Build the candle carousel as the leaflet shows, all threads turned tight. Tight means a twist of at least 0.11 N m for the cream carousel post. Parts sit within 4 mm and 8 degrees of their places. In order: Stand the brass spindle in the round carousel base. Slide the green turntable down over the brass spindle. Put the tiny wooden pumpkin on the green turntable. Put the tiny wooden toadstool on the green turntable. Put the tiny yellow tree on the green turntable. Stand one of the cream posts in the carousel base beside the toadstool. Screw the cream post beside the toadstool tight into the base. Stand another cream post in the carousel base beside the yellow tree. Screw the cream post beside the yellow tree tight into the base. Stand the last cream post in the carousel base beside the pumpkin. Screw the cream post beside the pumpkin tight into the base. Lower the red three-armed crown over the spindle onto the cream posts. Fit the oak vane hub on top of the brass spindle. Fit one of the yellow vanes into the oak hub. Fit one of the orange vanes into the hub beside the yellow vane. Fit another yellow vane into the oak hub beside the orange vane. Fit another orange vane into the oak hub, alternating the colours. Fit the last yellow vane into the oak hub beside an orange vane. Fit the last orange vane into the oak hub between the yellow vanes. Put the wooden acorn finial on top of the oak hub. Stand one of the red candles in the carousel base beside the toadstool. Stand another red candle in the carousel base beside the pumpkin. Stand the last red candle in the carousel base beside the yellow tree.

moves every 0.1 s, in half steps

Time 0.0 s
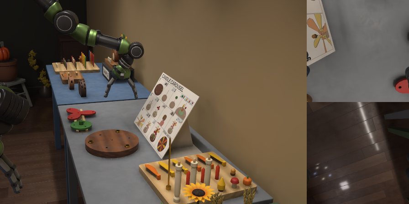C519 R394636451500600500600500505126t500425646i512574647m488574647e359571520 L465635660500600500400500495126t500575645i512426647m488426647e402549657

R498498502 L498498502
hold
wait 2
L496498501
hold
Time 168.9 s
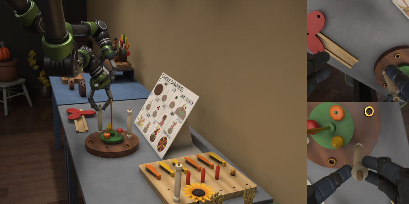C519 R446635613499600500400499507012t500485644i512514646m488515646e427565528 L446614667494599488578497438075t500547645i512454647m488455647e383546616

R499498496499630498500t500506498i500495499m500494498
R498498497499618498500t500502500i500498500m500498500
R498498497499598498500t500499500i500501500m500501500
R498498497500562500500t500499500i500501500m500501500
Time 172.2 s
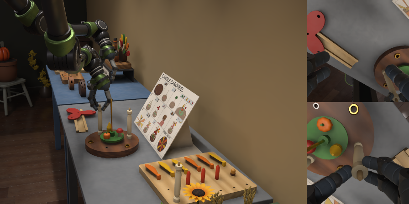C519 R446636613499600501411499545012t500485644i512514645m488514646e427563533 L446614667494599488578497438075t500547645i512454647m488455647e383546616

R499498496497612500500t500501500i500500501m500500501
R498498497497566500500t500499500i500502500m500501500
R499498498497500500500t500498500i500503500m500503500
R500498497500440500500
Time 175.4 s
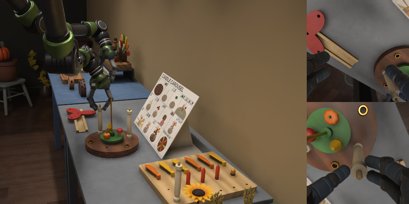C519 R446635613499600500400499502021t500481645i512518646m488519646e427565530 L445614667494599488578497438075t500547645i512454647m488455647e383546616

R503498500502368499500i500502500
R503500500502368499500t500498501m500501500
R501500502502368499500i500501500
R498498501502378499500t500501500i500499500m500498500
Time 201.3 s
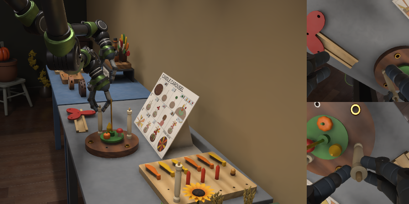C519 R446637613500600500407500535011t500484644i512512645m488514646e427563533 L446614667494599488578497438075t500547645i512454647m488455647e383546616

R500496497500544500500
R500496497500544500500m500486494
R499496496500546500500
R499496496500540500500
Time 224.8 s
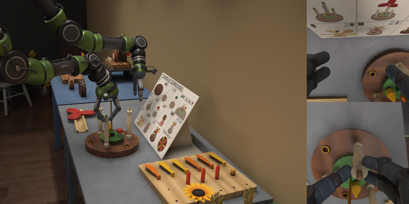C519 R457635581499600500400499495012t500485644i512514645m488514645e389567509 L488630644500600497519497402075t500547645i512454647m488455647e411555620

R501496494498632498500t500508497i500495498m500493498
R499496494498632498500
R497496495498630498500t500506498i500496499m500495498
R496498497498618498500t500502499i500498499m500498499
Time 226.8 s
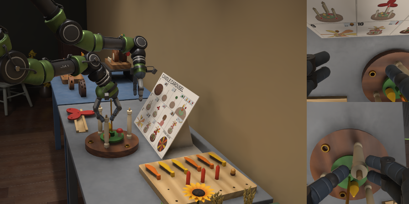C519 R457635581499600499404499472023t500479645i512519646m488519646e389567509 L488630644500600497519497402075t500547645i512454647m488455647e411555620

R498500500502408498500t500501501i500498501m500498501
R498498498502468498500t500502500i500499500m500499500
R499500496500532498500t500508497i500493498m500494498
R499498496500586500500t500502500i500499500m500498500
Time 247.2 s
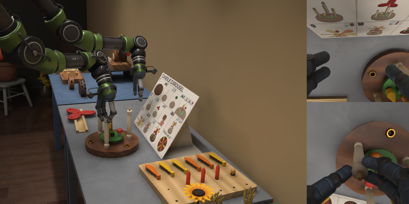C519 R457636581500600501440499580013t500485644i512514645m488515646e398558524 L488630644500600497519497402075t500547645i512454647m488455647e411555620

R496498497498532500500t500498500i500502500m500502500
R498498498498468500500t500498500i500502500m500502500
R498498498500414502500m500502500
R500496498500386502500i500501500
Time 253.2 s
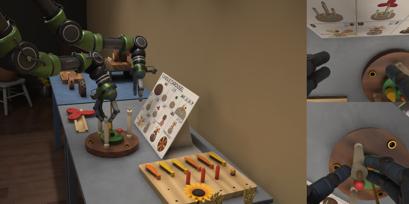C519 R457636581499600500409499541018t500482644i512517645m488517646e393563518 L488630644500600497519497402075t500547645i512454647m488455647e411555620

R502498500500368498500m500501500
R500498502502372498500t500497501i500503501
R500500500502384498500t500501500i500500501m500498499
R498500498502408498500t500506498i500496499m500494498
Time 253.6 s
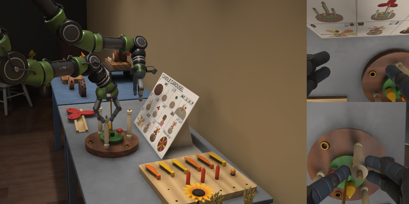C519 R457636581499600499407499464020t500481644i512518646m488518646e389568507 L488630644500600497519497402075t500547645i512454647m488455647e411555620

R498500498502468498500t500501501i500499501m500498501
R496500497502532498500t500503499i500497499m500497499
R499498496500586500500t500513495i500490497m500490497
R501498496500614500500t500523488i500483492m500482492
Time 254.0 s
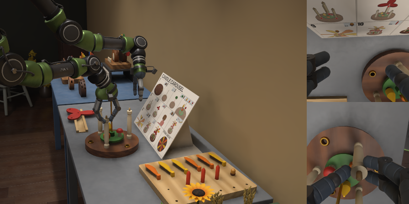C519 R457636581499600500405499468014t500484644i512514645m488515645e388568507 L488630644500600497519497402075t500547645i512454647m488455647e411555620

R501496496500628500500t500518492i500488495m500487495
R499496496498632498500i500488496m500486495
R499494496498632498500t500511496i500492498m500490497
R497496495498630498500t500508497i500494498m500493497
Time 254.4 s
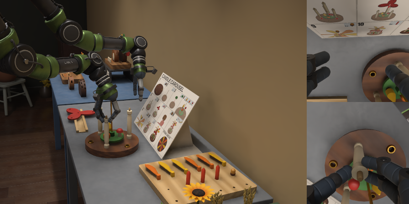C519 R457636581499600500411499545011t500485643i512513645m488515645e394562518 L488630644500600497519497402075t500547645i512454647m488455647e411555620

R497496495498616498500t500503499i500498499m500497499
R496498497498592500500t500500499i500500499m500500499
R498498498500532500500t500499500i500501500m500501500
R498498498500468500500t500499500i500501500m500501500
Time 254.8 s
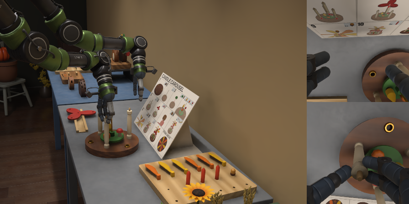C519 R457636581500600500449500586015t500484644i512515645m488516645e400555527 L488630644500600497519497402075t500547645i512454647m488455647e411555620

R498498498500414500500
R500496498500386500500
R500496498500372500500i500500499
R502496498500370498500t500500499
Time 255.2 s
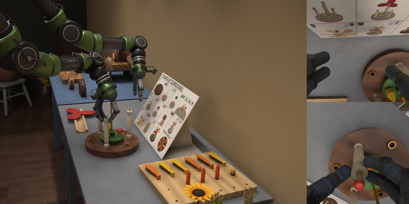C519 R457636581499600500409499541016t500483644i512516645m488517646e393563518 L488630644500600497519497402075t500547645i512454647m488455647e411555620

R500498500502368498500
R500498500502370498500t500497502i500503502m500502501
R500498500502384498500t500502501i500499501m500498500
R498500500502408498500t500509498i500494499m500493498
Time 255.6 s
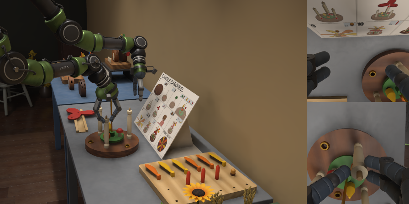C519 R457636581499600499407499463019t500481645i512517646m488518646e388568507 L488630644500600497519497402075t500547645i512454647m488455647e411555620

R498500500502468498500t500519492i500485495m500485495
R496500497502532498500t500520490i500484493m500483493
R499498496500586500500t500516493i500489496m500486495
R499498496500614500500t500512496i500493498m500489497
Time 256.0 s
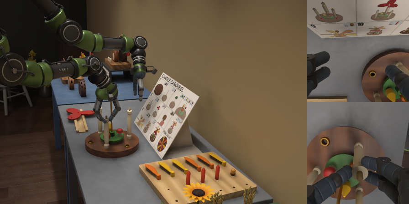C519 R457636581499600500406499467011t500485643i512513645m488515645e388568507 L488630644500600497519497402075t500547645i512454647m488455647e411555620

R499496496500628500500t500512495i500492497m500489496
R499496496498632498500t500513495i500491497m500488496
R499498496498634498500t500514494m500487495
R497498495498630498500t500510496i500493498m500491497
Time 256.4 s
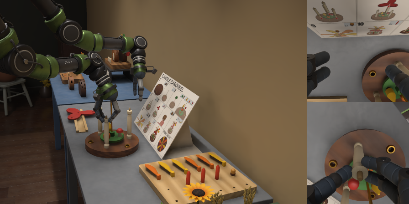C519 R457636581499600501411499545011t500485644i512513645m488515646e394562518 L488630644500600497519497402075t500547645i512454647m488455647e411555620

R496498497498618498500t500503499i500498499m500497499
R496500497498600500500t500499500i500501500m500501500
R498500498498564500500
hold
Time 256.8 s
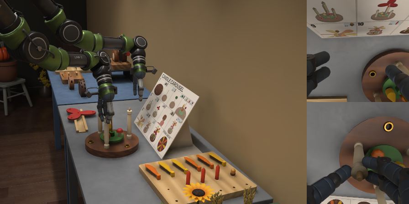C519 R457636581500600500454500589015t500483644i512514645m488516646e401555528 L488630644500600497519497402075t500547645i512454647m488455647e411555620

Ri500499500m500499500
hold
R498498498500502502500t500502500
hold
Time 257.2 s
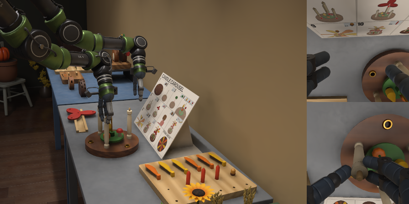C519 R457637581500600500457500590015t500483644i512515646m488516646e402554529 L488630644500600497519497402075t500547645i512454647m488455647e411555620

R498498498i500498499m500498499
R498498498500494500500t500499499i500500499m500501499
R498498498500468498500
R499496496500438498500i500501499
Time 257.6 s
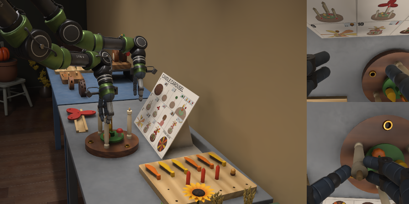C519 R457637581500600500452500588016t500483644i512516645m488517645e401554528 L488630644500600497519497402075t500547645i512454647m488455647e411555620

R499496496500406500500m500501500
R501496496500384500500t500499500
R500498498500374500500
R500498498502370498500
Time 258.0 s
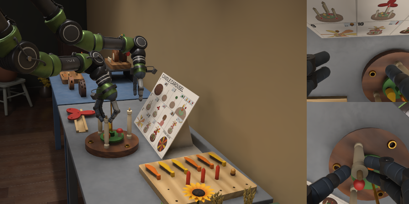C519 R457636581499600500409499540018t500482643i512517645m488518645e393563518 L488630644500600497519497402075t500547645i512454647m488455647e411555620

R500498500502370498500t500501500i500500501
R498500500502370498500t500499502i500502502m500501501
R496500499500384498500t500501501i500500501m500498500
R496500499502402498500t500508497i500493498m500492498
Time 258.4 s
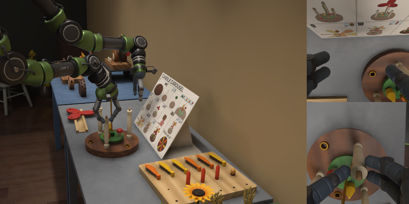C519 R457636581499600499407499464019t500481645i512518646m488518646e388568507 L488630644500600497519497402075t500547645i512454647m488455647e411555620

R498498500502438498500t500515494i500488496m500487496
R498498498502470498500t500498501i500502501m500503501
R498498498t500496502i500505502m500505502
Rt500495503i500506502m500506502
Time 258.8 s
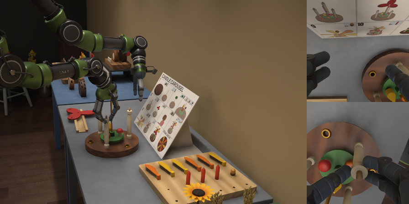C519 R457636581500600500420500439017t500482645i512516646m488517646e388569504 L488630644500600497519497402075t500547645i512454647m488455647e411555620

hold
Rt500503500i500496500m500496500
Rt500507500m500494500
Rt500507499i500494500
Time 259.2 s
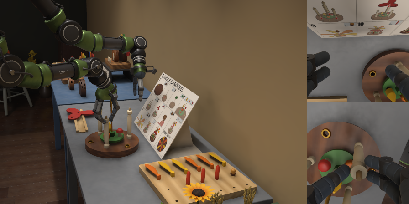C519 R457637581500600500420500440017t500482646i512516647m488517647e388569504 L488630644500600497519497402075t500547645i512454647m488455647e411555620

Ri500494500m500494500
Rt500505498i500497499m500496499
Rt500513494i500492496m500490496
Rt500520490i500487493m500485493
Rt500522489i500485493m500484492
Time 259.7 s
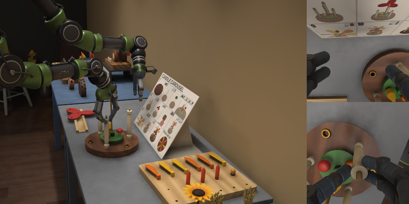C519 R457637581500600500420500440012t500485645i512513646m488514647e388569504 L488630644500600497519497402075t500547645i512454647m488455647e411555620

R496498497500502500500t500521490i500486494m500485493
R496496497500516500500
R496496497500530500500t500520491
R496496497500540500500
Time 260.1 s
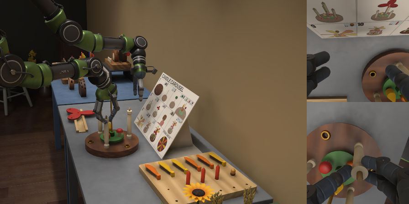C519 R457637581500600500416500446011t500485645i512513646m488514646e388569505 L488630644500600497519497402075t500547645i512454647m488455647e411555620

R496496497500544500500
R496496497500546500500
R498496498500546498500
R498496498500546498500
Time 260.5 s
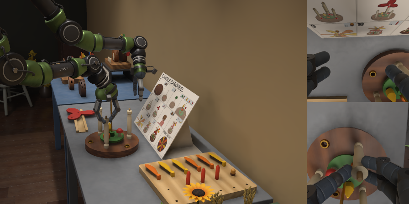C519 R457637581500600500404500471011t500485645i512513646m488514646e388568507 L488630644500600497519497402075t500547645i512454647m488455647e411555620

R498496498500544500500
R498496498500544500500
R498496498500544500500
R498496498500544500500
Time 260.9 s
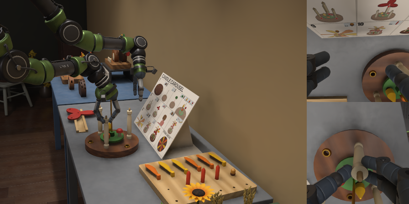C519 R457637581500600500400500499011t500486645i512513646m488514646e389566511 L488630644500600497519497402075t500547645i512454647m488455647e411555620

R498496498500544500500
R498496498498546500500
R498496498498546500500
R498496500500544500500
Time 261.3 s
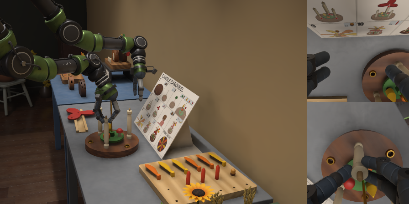C519 R457637581500600500404500527011t500486645i512513646m488514646e392564515 L488630644500600497519497402075t500547645i512454647m488455647e411555620

R498496498500544500500
R498496498500544500500
R498496498500544500500
R498496500500544500500
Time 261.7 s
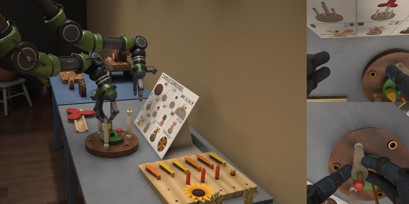C519 R457637581500600500415500552011t500486645i512513646m488514646e394561520 L488630644500600497519497402075t500547645i512454647m488455647e411555620

R498496500500544500500
R498496500500544500500
R498496498500546500500
R498496498500546500500
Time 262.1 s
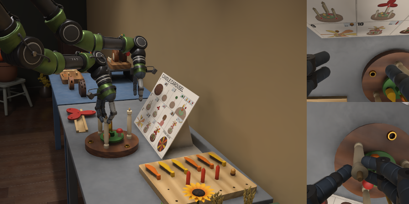C519 R457637581500600500432500573011t500486645i512513646m488514646e398558524 L488630644500600497519497402075t500547645i512454647m488455647e411555620

R498496498500544500500t500519491m500483493
R498496500500534500500
R498498498500492500500
hold
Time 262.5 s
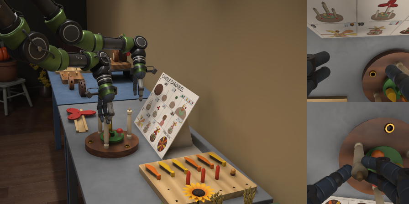C519 R457637580500600500446500584011t500486645i512513646m488514646e400556527 L488630644500600497519497402075t500547645i512454647m488455647e411555620

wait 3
Rt500514494i500490496m500488495
Rt500504499i500497499m500497499
Rt500499500i500501500m500501500
Rt500498500i500502500m500502500
Rt500497500i500503500m500503500
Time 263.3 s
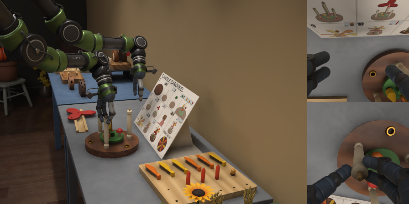C519 R457637580500600500440500580015t500484645i512515646m488516647e399557526 L488630644500600497519497402075t500547645i512454647m488455647e411555620

Rt500496500i500504500m500504500
Rt500492500i500508500m500508500
Rt500494500m500506500
Ri500504500
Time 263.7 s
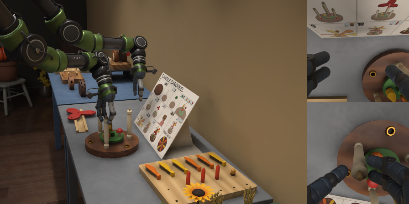C519 R457637581500600500440500580028t500477646i512522646m488522647e399557526 L488630644500600497519497402075t500547645i512454647m488455647e411555620

Rm500501500
R496494497
R496476497
R499458496t500505500i500496500m500495500
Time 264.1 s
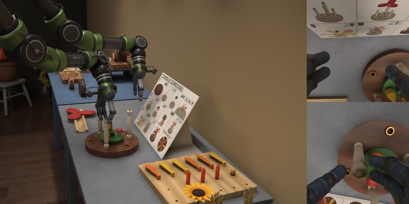C519 R456635581500600500440500580030t500476646i512523646m488523647e399557525 L488630644500600497519497402075t500547645i512454647m488455647e411555620

R503448494500502498500
R512444488i500496500
R535442471499506494500t500504499m500497499
R559444453498508489500t500509497i500493498m500493498
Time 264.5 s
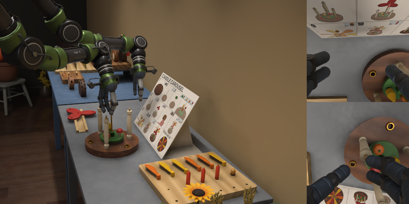C519 R461625578502600500442501581019t500482645i512519646m488518646e398559523 L488630644500600497519497402075t500547645i512454647m488455647e411555620

R576448436496512487500t500500501i500499500m500499500
R585450427494512485500t500498501m500501501
R588450424494514485500m500503501
R588452422494514485500
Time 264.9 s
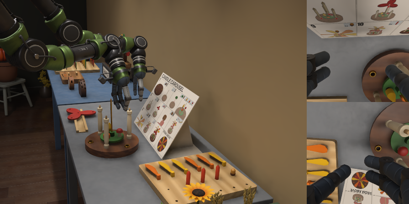C519 R476616565511599497449508585019t500482646i512517646m488517647e402559519 L488630644500600497519497402075t500547645i512454647m488455647e411555620

R587454419494514485500
R587454417494512485500
R585452417494510485500
R583452417494510487500
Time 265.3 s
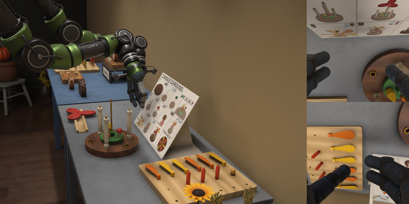C519 R493608551519598493456515589019t500481646i512518646m488518647e407559515 L488630644500600497519497402075t500547645i512454647m488455647e411555620

R583450417494510487500
R583450417494510487500
R583448417494510487500
R579448416494510487500
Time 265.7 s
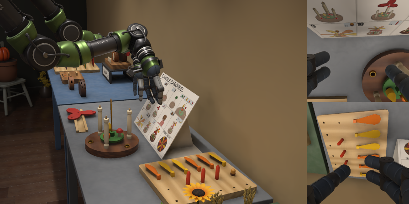C519 R508599536525596488463521590019t500481646i512518646m488518647e414556512 L488630644500600497519497402075t500547645i512454647m488455647e411555620

R581446416494508487500
R581444418494508489500
R581442418496506489500
R580442420496506487500
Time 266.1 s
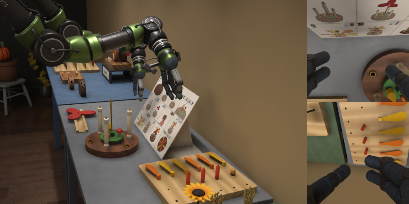C519 R523589521531594484469526591019t500481646i512518646m488518647e422552509 L488630644500600497519497402075t500547645i512454647m488455647e411555620

R580442420498506486500
R580440420498506486500
R579440418498506486500
R577440418496506485500
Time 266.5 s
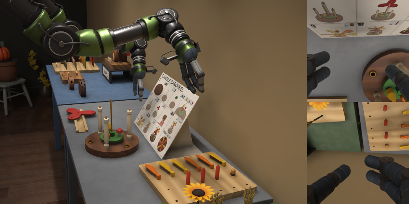C519 R539579507538590481475530592019t500481646i512518646m488518647e431546505 L488630644500600497519497402075t500547645i512454647m488455647e411555620

R571440415496508485500
R566438410496508485500
R554440408496508487500
R543448414496508489500
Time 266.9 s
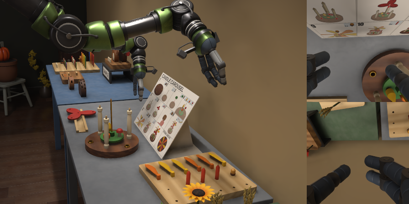C519 R551568492544587477482534592019t500481646i512518646m488518647e439540500 L488630644500600497519497402075t500547645i512454647m488455647e411555620

R524464441
hold
R497494491498500498500
hold
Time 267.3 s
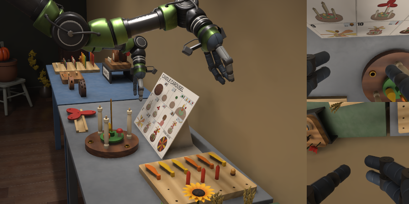C519 R553565486546585475484535592019t500481646i512518646m488518647e441538497 L488630644500600497519497402075t500547645i512454647m488455647e411555620

hold
R498500498 L498500498
R498510498e506504501 L498508498e506506503
R498526498e506522501 L498524498e506524501
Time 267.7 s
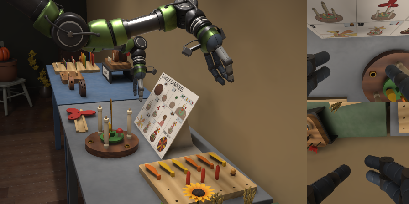C519 R553566486546585475484536592019t500481646i512518646m488518647e441538497 L488631644500600497519497402075t500547645i512454647m488455647e411555620

R496546497e504538501 L496544497e506540503
R496556497e504544501 L498556498e508544503
R496558497e504546501 L498558498e508544503
R498552498e504544501 L498550498e506544503
